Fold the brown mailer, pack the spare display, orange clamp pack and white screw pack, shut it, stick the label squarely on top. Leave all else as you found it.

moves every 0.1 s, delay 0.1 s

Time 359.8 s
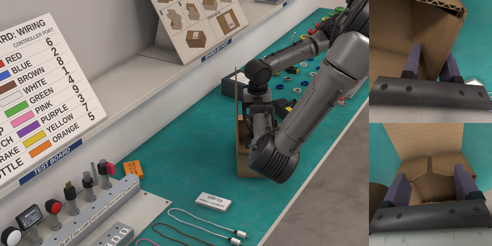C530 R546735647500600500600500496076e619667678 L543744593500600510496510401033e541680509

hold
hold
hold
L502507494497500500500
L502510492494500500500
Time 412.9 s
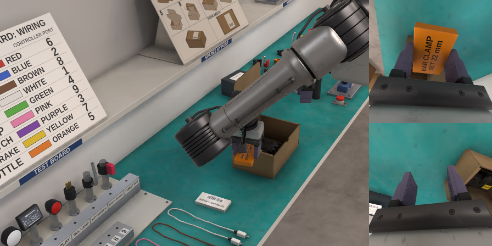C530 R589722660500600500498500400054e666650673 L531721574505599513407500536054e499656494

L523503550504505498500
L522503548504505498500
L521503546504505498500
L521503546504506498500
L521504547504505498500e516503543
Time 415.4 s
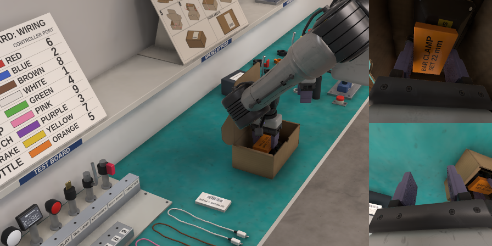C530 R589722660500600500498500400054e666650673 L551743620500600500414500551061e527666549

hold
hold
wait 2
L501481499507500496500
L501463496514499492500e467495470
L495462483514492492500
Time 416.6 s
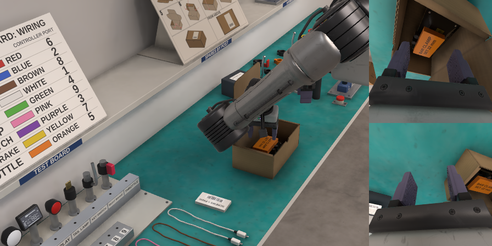C530 R590722660500600500498500400054e666650673 L545725604505598520402501521070e511667521

L474501453491470500500
L470507455491471499500e496498463
L467513459491471498500e497497466
L464519462492470498500e500499468
L463524466495470498500e502501471
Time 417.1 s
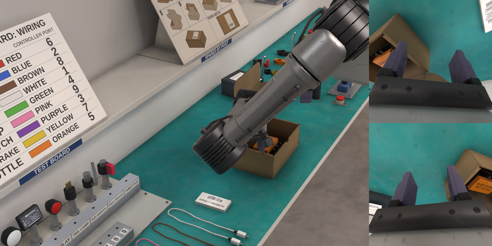C530 R589722660500600500498500400054e666650673 L530727579499600505406501466074e508667499

L463526469498471499500e504501473
L463527472499471500500e506501477
L464528474499471500500
L470523479500476500500
L479516485501483501500
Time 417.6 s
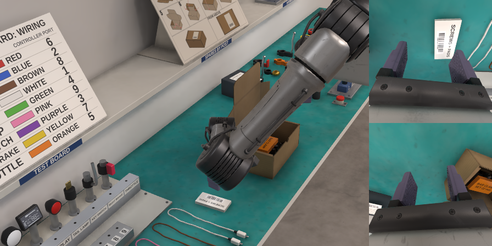C530 R589722660500600500498500400054e666650673 L508742561500600499443500418074e511668484

L489508493500492501500
L497503498500498500500
hold
hold
hold
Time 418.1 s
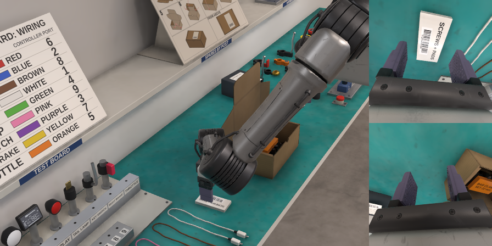C530 R590722660500600500498500400054e666650673 L504745558500600500452500412074e512668483

hold
L499508500
L498516499
L499519499
L500518500
L500514501
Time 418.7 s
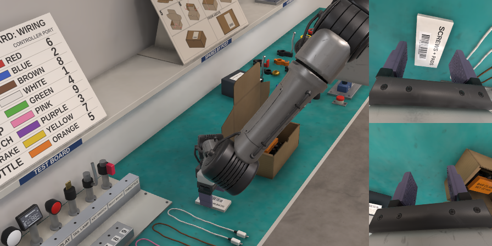C530 R590722660500600500498500400054e666650673 L504752558500600500452500412074e514670486

L500509500
L500504500
hold
hold
L500500500500500500471
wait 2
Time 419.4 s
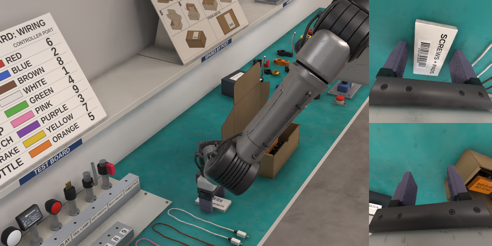C530 R589722660500600500498500400054e666650673 L504755558500600500452500412074e515671487

hold
hold
hold
hold
hold
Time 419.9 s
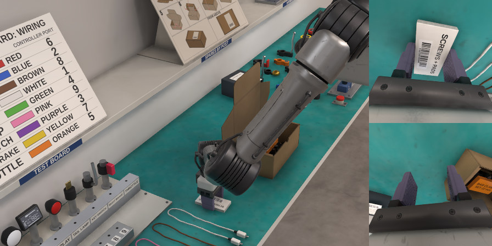C530 R590722660500600500498500400054e666650673 L504755558500600500452500412049e515671487

hold
L500500500500500500494
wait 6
L503479503500502500500
L508460506500506500500
L516460513500514500500e487489500
L526470521500521500500e489493511
L532475525499525500500
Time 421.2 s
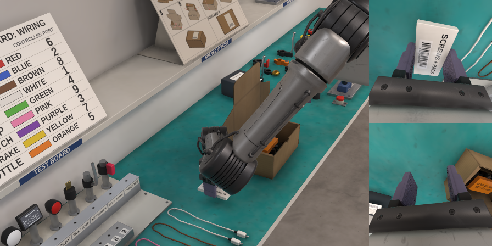C530 R589722660500600500498500400054e666650673 L507743561500600500443500418049e511668485

L532477525499525500500
L530477524500525500500
L530477524500525500500
L531478525501524500500
L530480526502524500500
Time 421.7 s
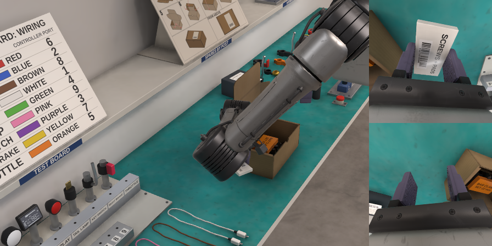C530 R589722660500600500498500400054e666650673 L526729576499600500410499457049e508667499

L529484527505524501500
L526489529509523501500
L523494533510522500500e500498525
L521498537509522500500
L519502541508523499500
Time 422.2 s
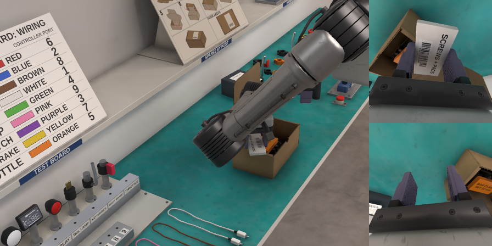C530 R590722660500600500498500400054e666650673 L541722592501599513400501500049e509666513

L518505543507524498500
L517507544506524498500
L515507543506523499500
L513507534505519499500
L509505524504513499500
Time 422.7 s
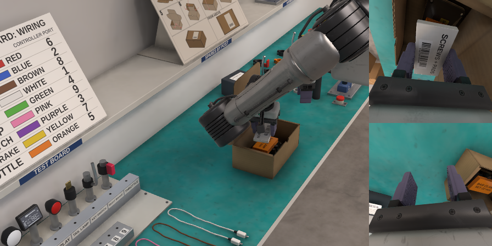C530 R589722660500600500498500400054e666650673 L549725613511597522408501540049e513665529

L504503512502506499500
L501501504501502500500
hold
L500500499
L500501499499500500500
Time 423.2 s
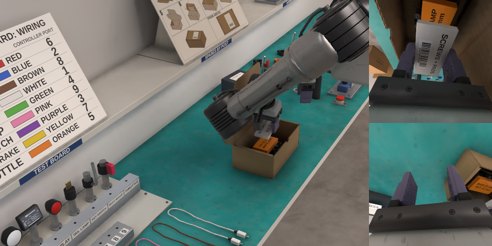C530 R589722660500600500498500400054e666650673 L552727620514596524414500551049e515665535

L499504500495500503500
L497507501490500506500
L497509502489500507500
L497512502489500507500
L499519501490500506500
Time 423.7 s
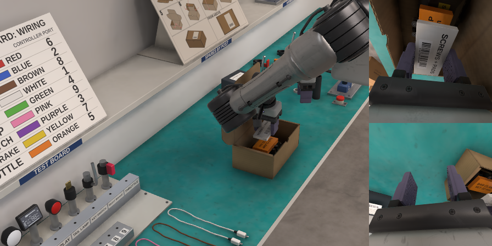C530 R590722660500600500498500400054e666650673 L551730620506599511414500551049e518664541

L500524501491500505500e517500519
L500522500
L500515500
L500509499
L500504500500500500513
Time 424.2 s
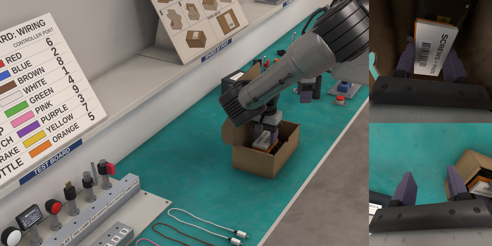C530 R589722660500600500498500400054e666650673 L551741620500600500414500551049e525665549

hold
L500501500
hold
hold
hold
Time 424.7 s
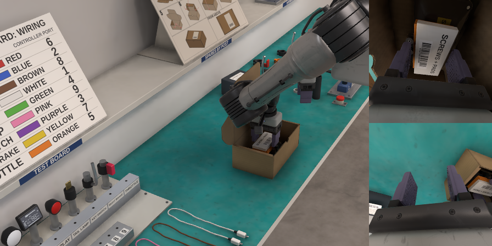C530 R589722660500600500498500400054e666650673 L551741621500600500414500551062e526665549

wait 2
R494491498499488501500 L501481499508500495500
R489481496497477503500 L501462495516500491500
R485478495497473504500 L493457483515500491500
R487479495497473503496 L488460472510500493488
R488478495497473503500 L483462463504500496500e465485457
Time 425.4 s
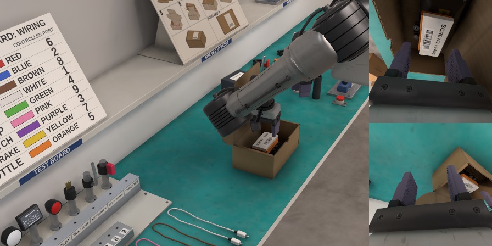C530 R585714658496600496530497405054e664647675 L550727616511598518414500551062e515664536

R487478496497473504500 L478463459499500499500
R486479496497473504500 L476464458497500500500
R485479497496473503500 L477464458496500500500
R479479500497474503500 L474464459496500501500
R471481505497476504500 L469466466496500501500
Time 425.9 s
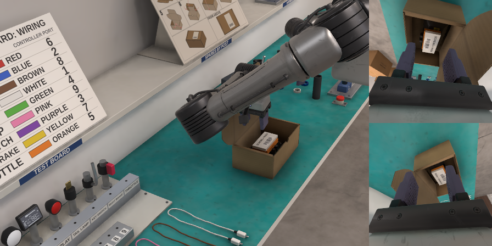C530 R576701657494599487577496436050e657643680 L536705591512598516414502551050e496652510

R463488512498483502500 L459477488
R460495519499492501500 L453488511498500500500
R465499519 L458496520
R476500513 L471499517
R489501506 L486501508
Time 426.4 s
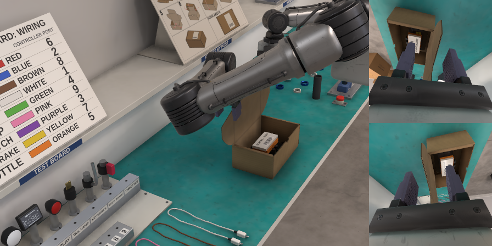C530 R557698664494598483586496449050e642647680 L516698594512598513414504551050e491643509

R497501502
L500500501
hold
hold
hold
hold
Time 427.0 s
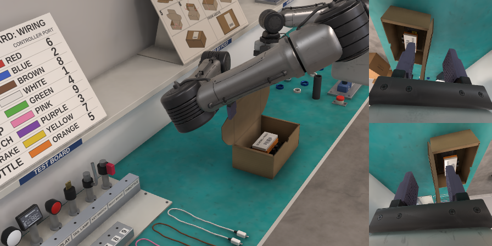C530 R557698665494598483586497449050e641647680 L515698595512598513414503551050e491643509

R501500500
hold
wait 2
R499506498 L500506499
R498513497500499500500 L501512500
R498519496 L503519501
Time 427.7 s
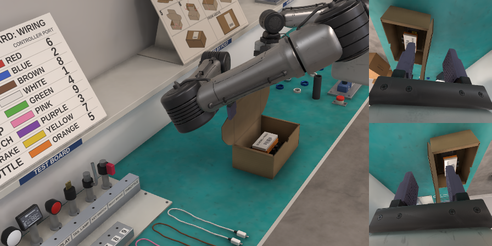C530 R557700665494598483586497449050e640648679 L514700594512598513414503551050e491644509

R498523496 L503523503e505508505
R499526496 L503526503
R498524495 L503524503
R499514497 L502515502
R500505499
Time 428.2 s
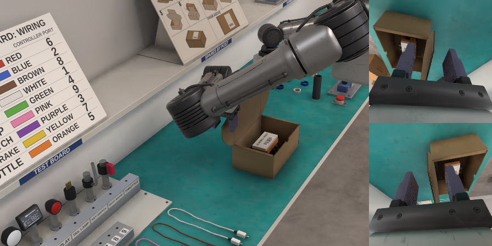C530 R556711662494598483586497450050e639653676 L516711596512598513414504551050e494649511

hold
R500500500500500500460 L500500500500500500460
R500499500500500500460 L501500499500500500460
R500499500500500500460 L500500500500500500460
R500500500500500500460 L500500500500500500460
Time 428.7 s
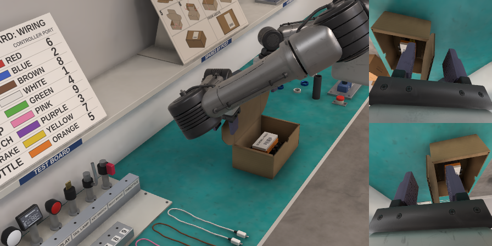C530 R556713662494598483586497450048e639653676 L516713596512598513414503551045e494649512

R500500500500500500462 L500500500500500500463
hold
hold
hold
hold
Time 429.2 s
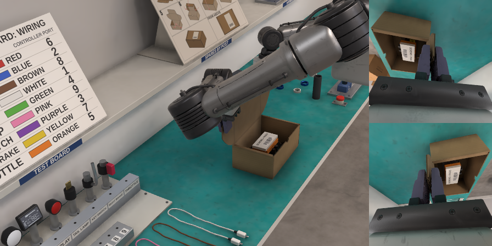C530 R556713662494598483586497450003e639653676 L516713596512598513414503551003e494649512

hold
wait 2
R503500498500508500500 L503499499500492500500
R506500496501516499500 L507499497500485500500
R507500495501518499500 L509500497500482500500
R506500495501518499500 L508499498499482500500
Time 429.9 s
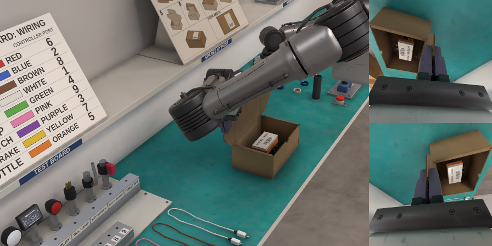C530 R557712661492599485578497437003e642654675 L518713595509599515407503538002e496651510

R505500494501518499500 L507499499499482500500
R506500494501518499500 L508499499499482500500
R505500493501518499500 L509499499499482500500
R505500493501518499500 L508500500500481500500
R504500493501518499500 L508500501500482500500
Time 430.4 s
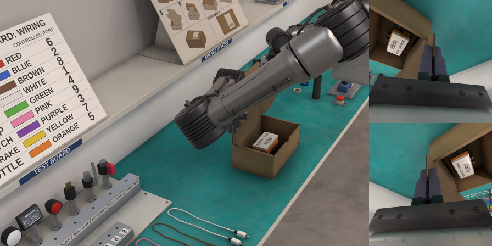C530 R560712658488599489552497415003e646656673 L522712594504599516400503504002e499656509

R504500493500518499500 L508499501499482500500e505506503
R503500492500518499500 L508499501499482500500
R502500492501518499500 L508500502499482500500
R502500492501518499500 L508500502500482500500
R501500492501518499500 L508500503500482500500
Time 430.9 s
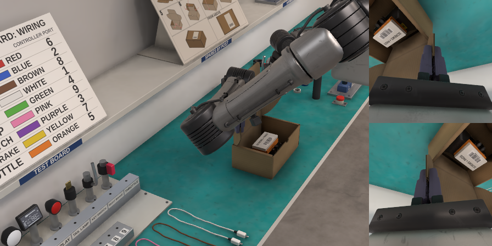C530 R562712654486599494523498403003e648659671 L526712595498599515404502473002e502660510

R501500492500518499500 L508500504499482500500
R501500492500518499500 L507499504499482500500
R500500492501518499500 L507500504500482500500
R499500492501518499500 L507500504500482500500
R499500492500518499500 L506500505499482500500
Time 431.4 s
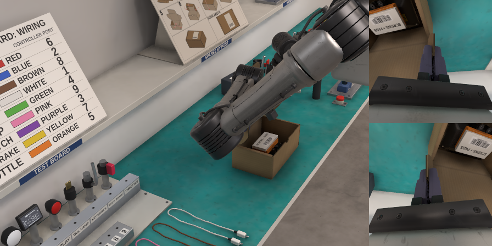C530 R562712650486599501489499401003e648663667 L530712597493599513419502442002e508665513

R498500492500518499500 L506500506499482501500
R497500492501518500500 L505500506500482501500e509506510
R497500492501518500500 L505500506500482501500
R496500493500517499500 L504499507499482500500
R496501494500516500500 L504500506500483501500
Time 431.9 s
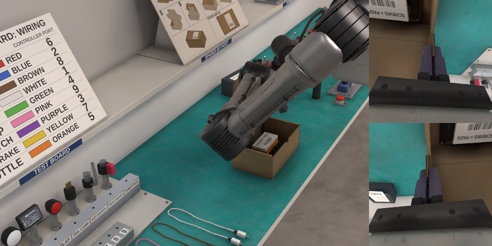C530 R561712645488599507453500412003e645671659 L534712600488599507446500416002e515670520

R501503494503510505500 L506502502503490505500
R507506494506504510500 L508505497506497510500
R510509494508501513500 L510508494508500513500
R511510494509500515500 L510510494509500515500
R510511494509500515500 L510510494509500515500
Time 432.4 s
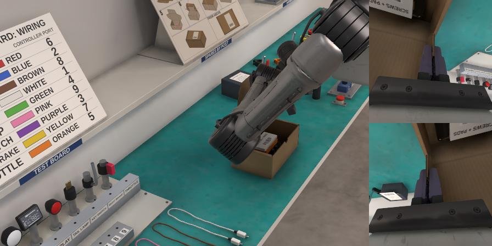C530 R563715642473595518442499418003e655672655 L538715600472595515456501410002e519674517

R510512495509500515500 L510511494509500515500e508506494
R510514495508500515500 L509512495509500515500e508506495
R509514495508500515500 L508512495509499515500e510507496
R509515495509500515500 L508513495509499515500e511508497
R508516496509500515500 L507514495508500515500
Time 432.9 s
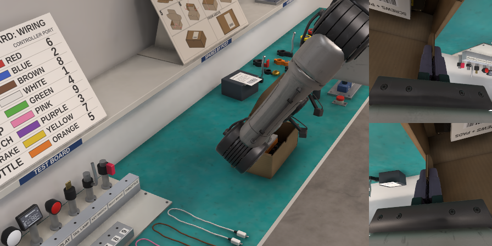C530 R567720639449580532443497418003e668673649 L542720597448580529456504410002e523677514

R507515497509499514500 L505513496508501515500
R506514498509499512500e515503480 L504513496507502514500
R505512498507499509500 L503510497505501511500
R503510499505499507500 L501507498504501508500
hold
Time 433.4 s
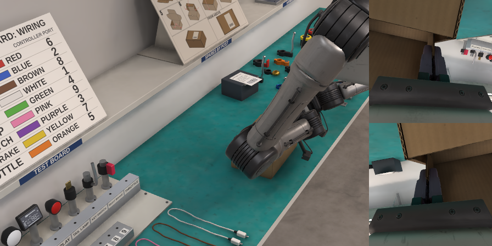C530 R570727638430557543446497416003e678675636 L545728595429557541453504412002e529681514

R501501500498501499500 L500499500499499499500
R499495501495501493500 L498493502497498493500
R497490502492502489500 L497489503495498488500
R495488502490502486500 L496486504493498485500e488494501
R495488502491502486500 L496486503493498485500e488493502
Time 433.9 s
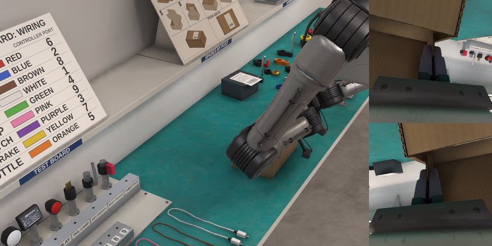C530 R569726638435564540445496417003e675674640 L544726596433564538454504411002e528680513

R497493501494501492500 L497491502496499491500
hold
R501501499500500500500
hold
R500500500499500499520 L500499500500500499520
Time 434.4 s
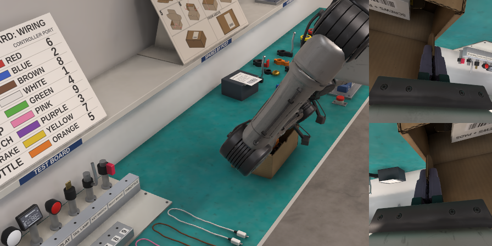C530 R568722638444575535443496418003e671673646 L543722596443575532455504411002e524678514

R499498501498499496500 L499497500498500497500
R499495502497499493500 L497495501496501494500
R498495503497498492500 L496494501495503494500
R498495503498497493500 L497495500495504495500
R499496503499498496500 L498497500497502497500
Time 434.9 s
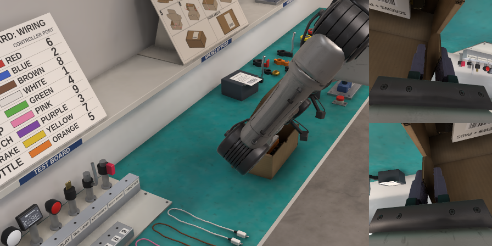C530 R567720639451582530445498416022e667672650 L541720597450581529453502412022e522676514

hold
R500500500
hold
hold
hold
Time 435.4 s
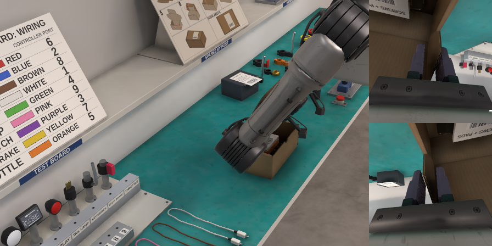C530 R567720640453583529446499416023e666671651 L541719597451583528452501412022e521676514

R508485495 L509486495
R517471492 L516471489e498499500
R525468499 L515468481e494497495
R527471510500498499500 L506472475499501500500
R524477522500493497500e519458533 L492483469498504500500
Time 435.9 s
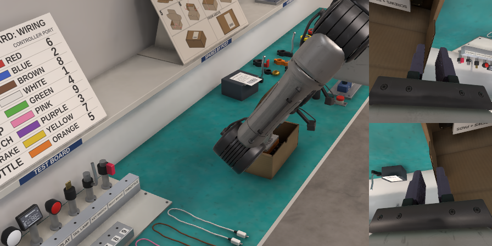C530 R575708639453583529447499415023e672667654 L546708590452583528452502413022e520676513

R518483530501488494500e511451539 L481493468496509499500
R506483522501481490500 L480499478493517498500
R496481508501476487478 L485502489490523498478
R491480499501474486500 L490504495489525498500
R491480495501473486500 L492503498489526497500e477477498
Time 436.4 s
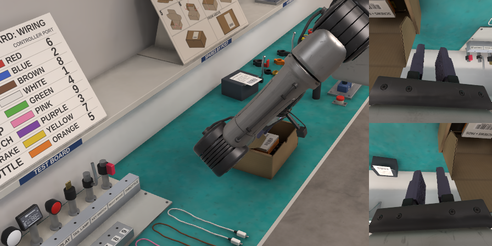C530 R580698648460590516477507403022e674646671 L539706579462588530429493430022e509668500

R490480494501473486500 L492503500489526497500e478476502
R489479494501473486500 L492503501489525497500e481477504
R488480494501473486500 L494504500489525497500e483479505
R487482493501473486500 L494503500490526497500e484479506
R484483491501473487500 L494503501490526497500
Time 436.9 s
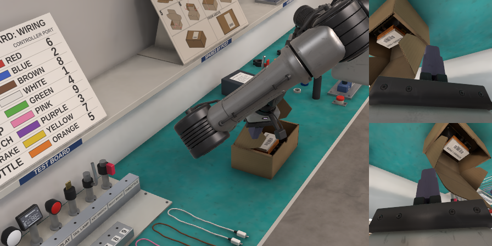C530 R574687645481598502530508405000e659644678 L535708579481595525404488474000e498655501

R480484488502472488500 L494503502489525497500
R474487483502472490500 L494503502489526497500
R467491477501473492500e440506497 L493502501490526497500
R461498472501476495500e439500496 L493502500489525497500
R460504471501480498500e443494495 L493503500489525498500
